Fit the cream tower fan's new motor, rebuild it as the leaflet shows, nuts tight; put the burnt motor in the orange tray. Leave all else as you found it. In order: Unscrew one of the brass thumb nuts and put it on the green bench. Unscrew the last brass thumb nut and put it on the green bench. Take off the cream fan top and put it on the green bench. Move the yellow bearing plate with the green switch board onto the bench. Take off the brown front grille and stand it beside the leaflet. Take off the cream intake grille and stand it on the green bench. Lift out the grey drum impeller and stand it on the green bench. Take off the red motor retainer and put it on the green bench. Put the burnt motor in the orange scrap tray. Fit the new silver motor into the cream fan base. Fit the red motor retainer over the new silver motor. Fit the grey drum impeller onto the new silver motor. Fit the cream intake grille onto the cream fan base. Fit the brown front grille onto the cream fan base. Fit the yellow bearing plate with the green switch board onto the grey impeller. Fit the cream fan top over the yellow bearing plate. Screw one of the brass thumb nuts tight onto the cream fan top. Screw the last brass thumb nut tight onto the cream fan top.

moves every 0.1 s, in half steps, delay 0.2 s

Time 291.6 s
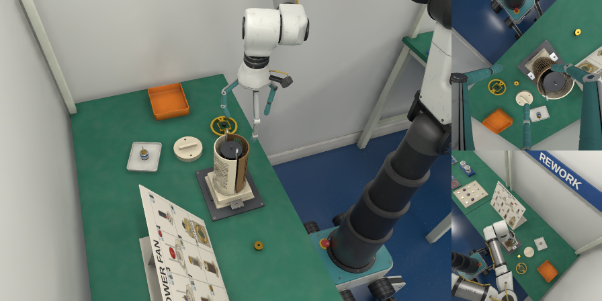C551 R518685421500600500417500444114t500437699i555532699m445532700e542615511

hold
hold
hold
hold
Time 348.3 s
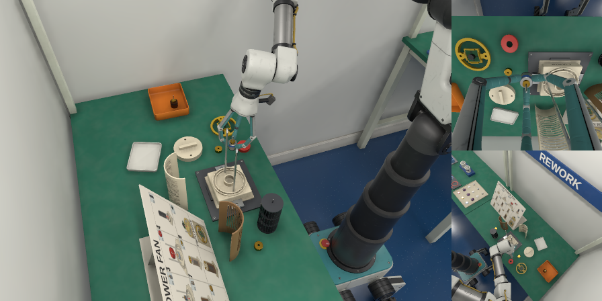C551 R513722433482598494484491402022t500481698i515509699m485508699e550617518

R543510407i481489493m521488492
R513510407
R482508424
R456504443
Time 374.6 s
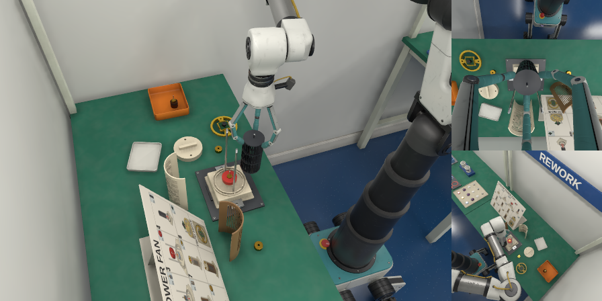C551 R518690412501600500483500401054t500467698i529518699m471517699e533609501

R450496479501500503500
R471498486
R486498493
hold
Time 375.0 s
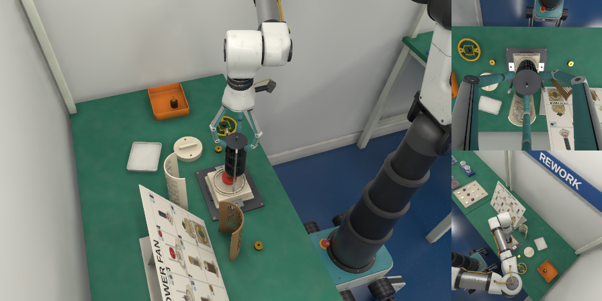C551 R508690408501600500483500401054t500467699i529517699m471516699e531609497

hold
hold
hold
R503500499
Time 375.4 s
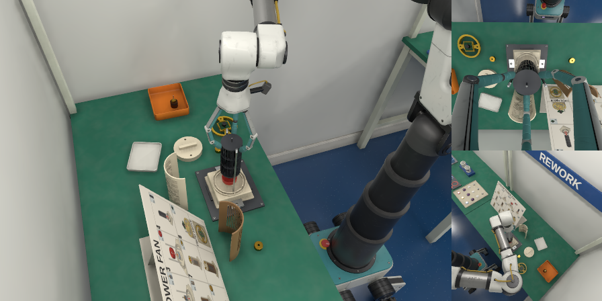C551 R506690408500600500484500401054t500467699i529517699m471516699e530609496

R501502498
R501504498t500515497i480487494m521489494
R501508498
R503510499
R503510499
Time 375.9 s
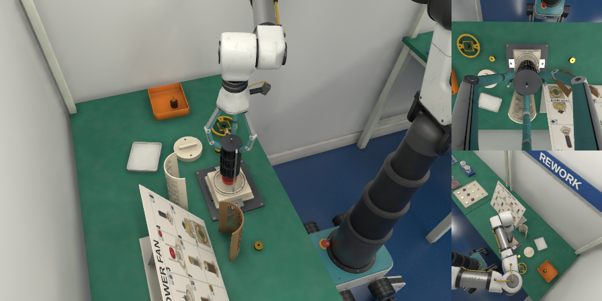C551 R506691408500600500484500401054t500467699i529517699m471517699e530609496

R503510499
R503510499
R503510499
R503510499
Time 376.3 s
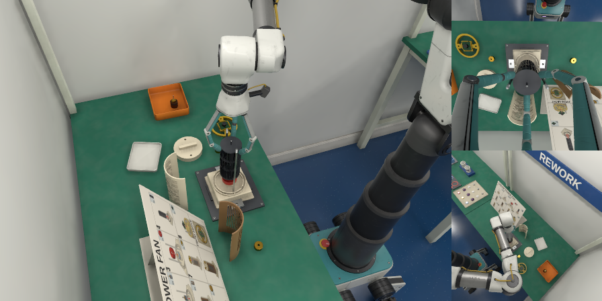C551 R506693408500600500484500401054t500467699i529517699m471517699e530610495

R503510499
R503510499
R503510499m520488494
R503510499
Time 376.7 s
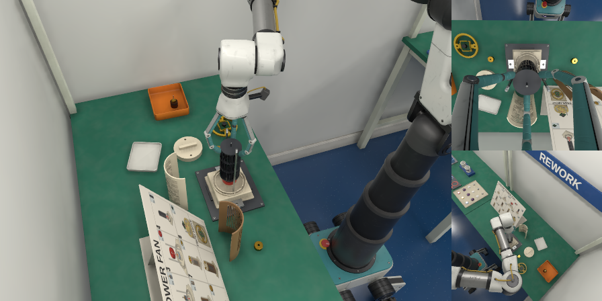C551 R506695408500600500484500401054t500467699i529517699m471517699e530611495

R503512499
R503510497
R503506497
hold
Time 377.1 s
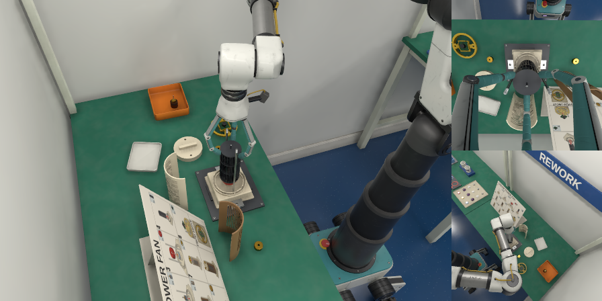C551 R506697408500600500483500401054t500467699i529517699m471517699e530612495

R503500499
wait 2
Rt500507499i490493498m510494498
Rt500501500i500500501m500500501
Rt500499500i501501500m499500500
Rt500499500i501501500m499501500
Rt500498500m498501500
Rt500497500i502501500m498501500
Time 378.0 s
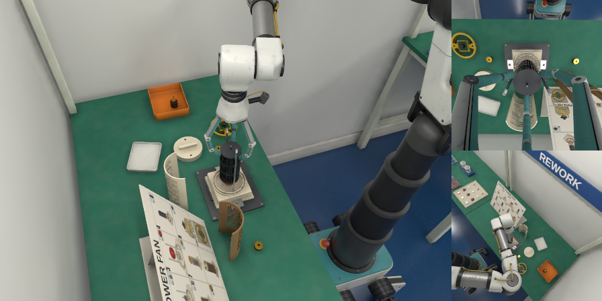C551 R506698408500600500484500401057t500466699i531518699m470518699e530613495

Rt500494500i505503500m495503500
hold
Rm496502500
Rt500498500
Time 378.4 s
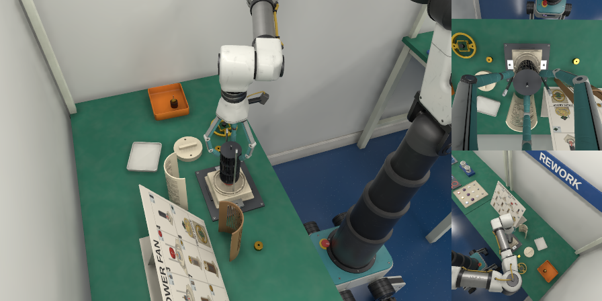C551 R506698408500600500484500401067t500460699i535520699m466520699e530613495

R503486499
R503468499
R503440499500498500500
R501416498500496500500
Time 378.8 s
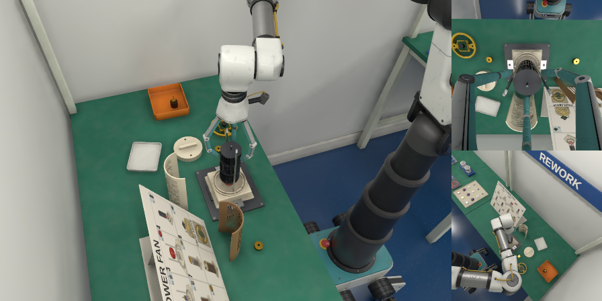C551 R506697408500600500484500401071t500458699i536521699m464521699e530612495

R494408500500484500500e497456509
R483418500500464500500e495454507
R466444499501440498500
R447468494501416498500
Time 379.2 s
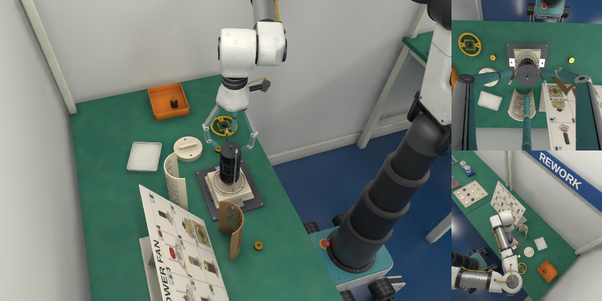C551 R505686408500600500486500401071t500458699i536521699m464521699e530608496

R429492484500398500500
R417508477499386502500
R410522473499380502500
R409528470499376502500e475502443
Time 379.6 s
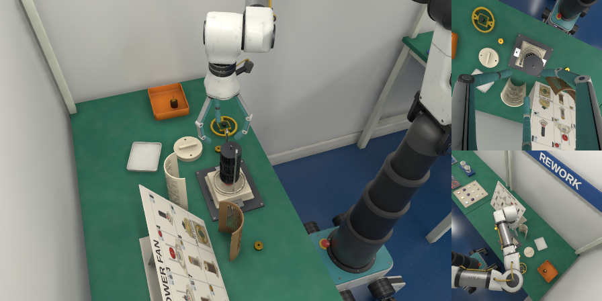C551 R495680407501600500536500407071t500458699i536521699m464521699e527603491

R407534470499376502500
R407534468499376502500
R412536467499378502500
R416538467499382504500
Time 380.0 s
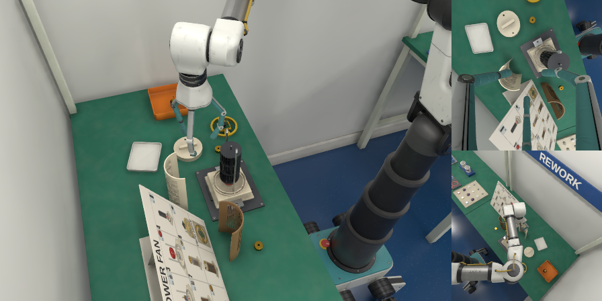C551 R481684403501600500584499446071t500458699i536521699m464521699e524604484

R428536471499396504500
R445530477499418504500e489508445
R467518484499446504500
R484506490499470504500
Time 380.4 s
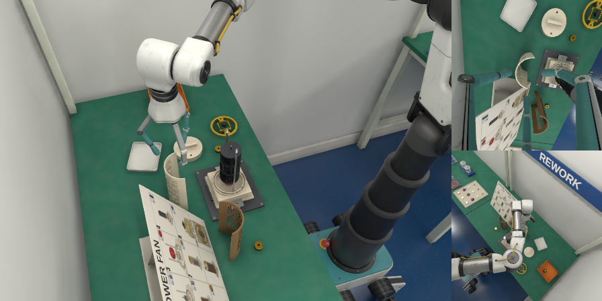C551 R465691397502600500599498517071t500458699i536521699m464521699e520606468

hold
hold
hold
hold
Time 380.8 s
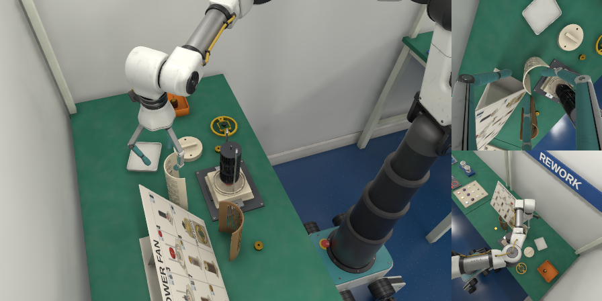C551 R462693395501600500594500534071t500458699i536521699m464521699e519606466

R504504499t500505500i496497500m505497500
R504512499t500511500i491494500m509494500
R504524499502500501500t500511500i490494500m510494500
R503532499t500511500i490494500m510494500
R504538499t500511501i490495500m510494500
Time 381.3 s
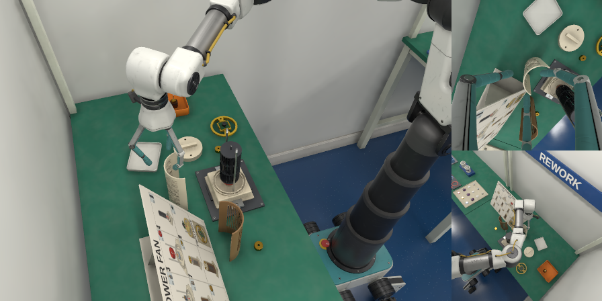C551 R462694395500600500594500535060t500463699i532518699m468518699e519607467

R504538501t500501501i499500500m501500500
R504536501t500509498i487493497m513493497
R503528499t500503500i498499500m502499500
R503522497t500504501i498499501m502499501
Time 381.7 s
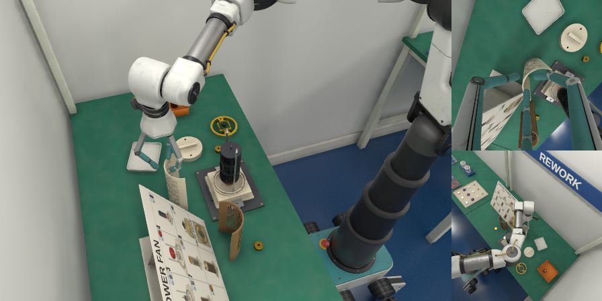C551 R462700396500600500594500535035t500476700i521512699m479512699e520610465

R501518496t500512497i487492496m513492496
R499512497t500501500i499500500m501500500
R497506497t500496501i504502501m496502501
R499502497
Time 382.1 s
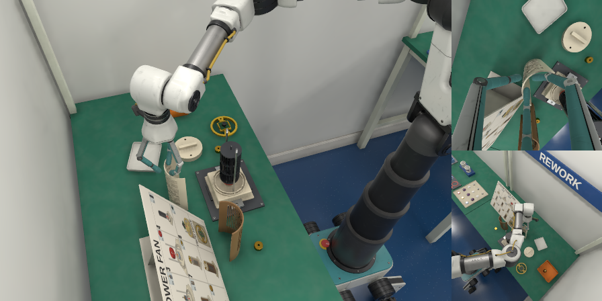C551 R462705396500600500594500535018t500484699i513508698m487508698e520612464

hold
hold
hold
Rt500513499
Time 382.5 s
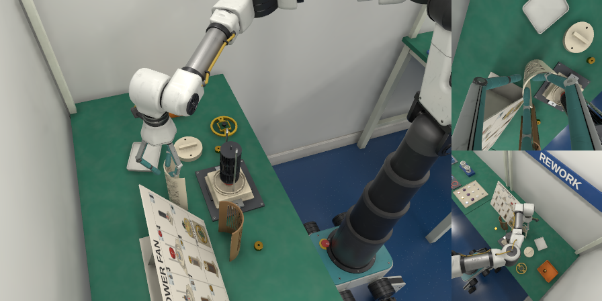C551 R461707395500600500594500535026t500480700i517510699m483510699e520613464

hold
Rt500512499
Rt500506500
Rt500508499
Rt500510498
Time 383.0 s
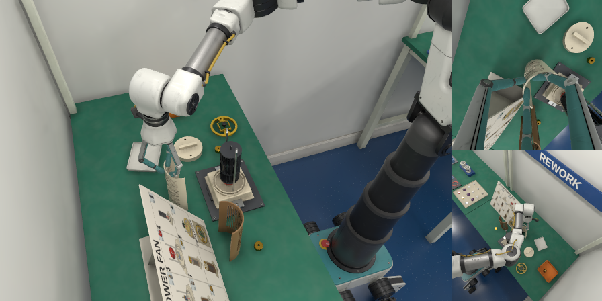C551 R461707395500600500594500535018t500492699i517510699m483510699e520613464

Rt500511497
Rt500511496i500497500m501497500
Rt500510495i499496500
Rt500508494m502496499
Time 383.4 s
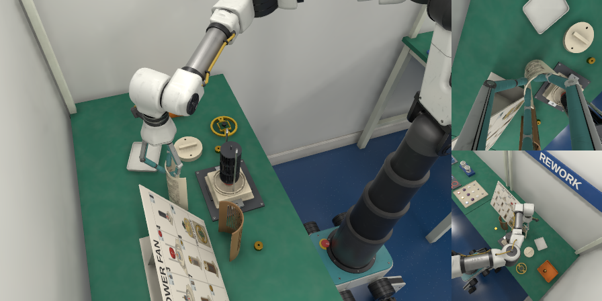C551 R461706395500600500594500535017t500497699i517513699m483513699e520613464

hold
hold
hold
hold
hold
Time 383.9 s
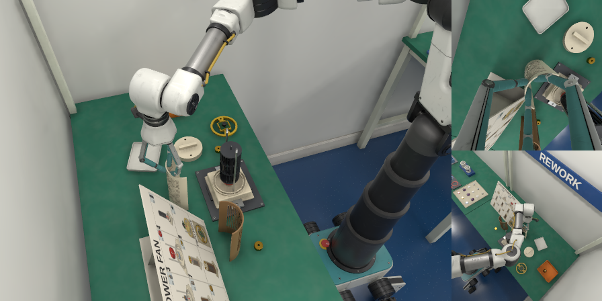C551 R461707395500600500594500535016t500497697i516513700m485513699e520613464

hold
R503494499
hold
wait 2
R503486499
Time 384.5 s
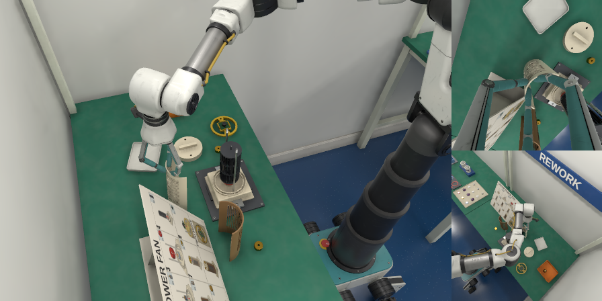C551 R461706395500600500594500535016t500497697i516513700m485513699e520613464

R503474499
R503466499
R505466498
R505476498
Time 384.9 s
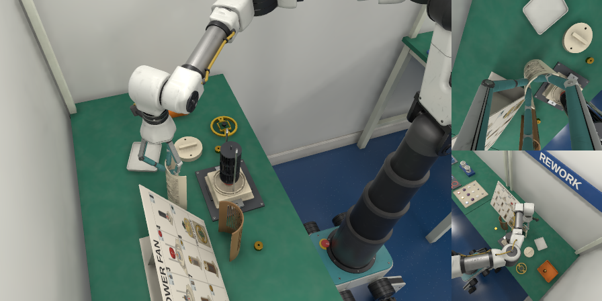C551 R461703395500600500594500535016t500497697i516513700m485513699e520612464

hold
hold
hold
R518490502
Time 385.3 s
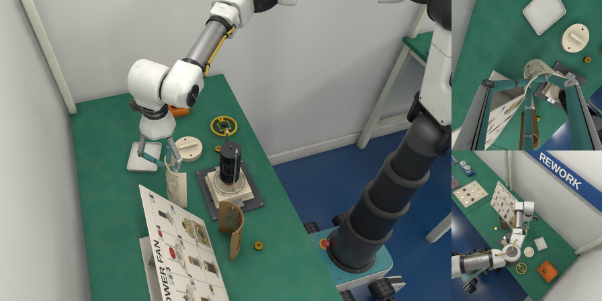C551 R461701395500600500594500535016t500497697i516513700m485513699e520611465

R539482505501500498500e500486523
R567468508501500496500
R590458514504502495500
R606456518504502495500
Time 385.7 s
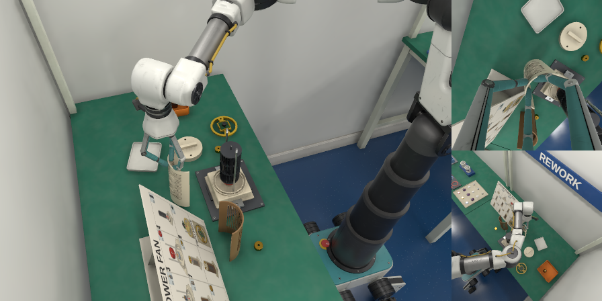C551 R466699396501600500594499534016t500497697i516513700m485513699e520609469

R610462519504500495500
R602474523502500494500
R590488523
R571498522
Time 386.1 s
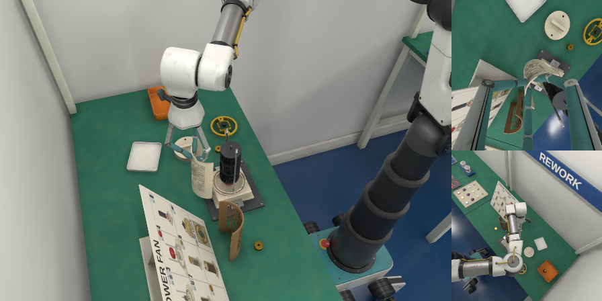C551 R481693399502600502594497534016t500497697i516513700m485513699e522606477

R555502517
R537502511
hold
hold
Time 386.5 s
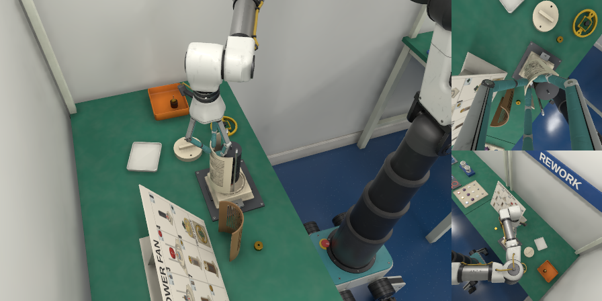C551 R493693403504600502594496534016t500497697i516513700m485513699e525607485

hold
hold
hold
R505500498
R505504498
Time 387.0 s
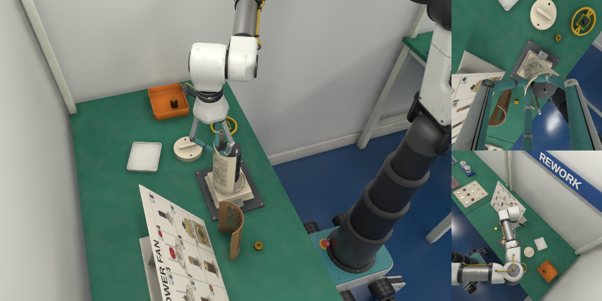C551 R494693403504600502594495534016t500497697i516513700m485513699e525607486

R505506498
R503508499
R503508499
R503508499e501498503
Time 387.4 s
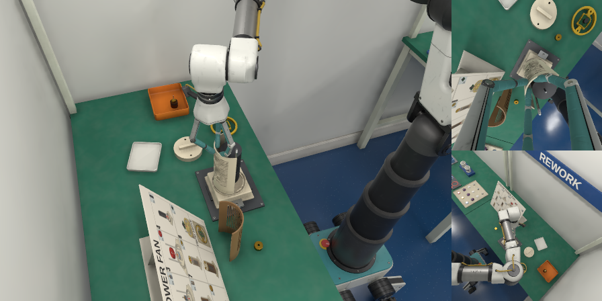C551 R494694403504600502594495534016t500497697i516513700m485513699e525607486

R503508499
R503506499
hold
hold
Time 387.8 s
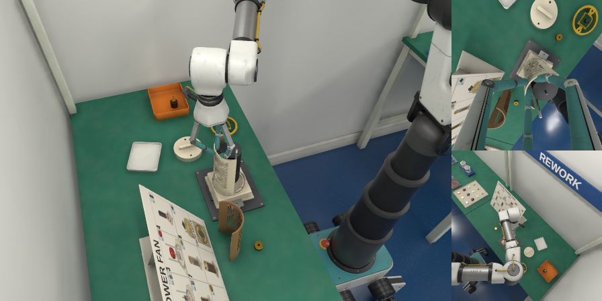C551 R494696403504600502594495534016t500497697i516513700m485513699e525607486

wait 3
R503500499
hold
hold
Rt500484503i501500500m496502500
Rm494503500
Rt500483503m493504500
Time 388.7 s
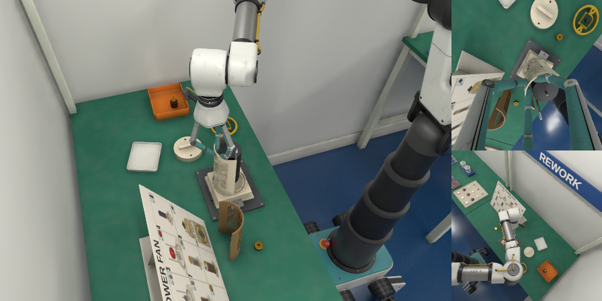C551 R494696403504600502594495534016t500497697i515513699m485513699e525608485

Rt500485501m499500500
Rt500492500m502498500
Rt500498500m503498500
Rt500503500m502498500
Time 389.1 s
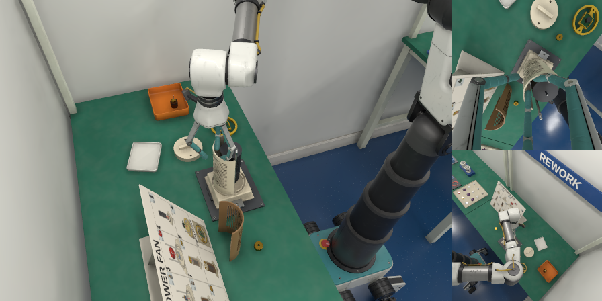C551 R494697403504600502594495534036t500473700i516513699m480515699e525608485

Rt500503500
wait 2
R506494500
R512488502t500501500i501499500
R512474502t500503500i502499500m499499501
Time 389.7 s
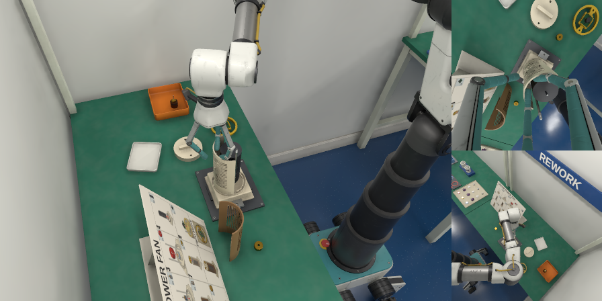C551 R494697403504600502594495534032t500476700i516513699m482513699e525608485

R508456501
R504436499
R503426497500504500500t500501500m500499500
R504436489502518501500i501499500
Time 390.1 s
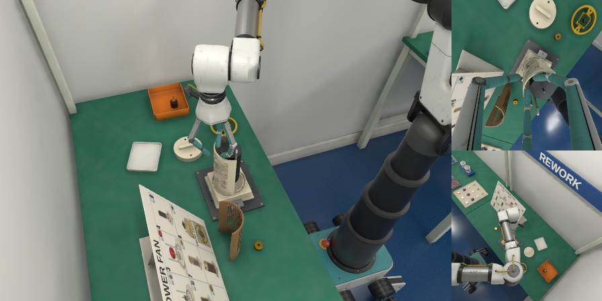C551 R495692404504600502594496534031t500479700i518512700m481512700e525605487

R507456479502538501500t500501500
R510480465504566501500m500499500
R510496453503590503500e488502468
R515506446503608503500e487508464
